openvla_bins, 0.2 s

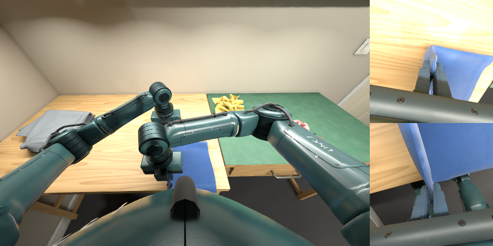R -55 182 428, 8 70 71, 100 -6 -6, 8. L -65 48 563, 8 71 70, 100 -6 -6, 8. Base. Head 0 45. Camera 1314, 0 -71 -71

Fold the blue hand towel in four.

141 126 126 129 123 133 13 141 126 126 130 122 134 12 128 128 128 128 128
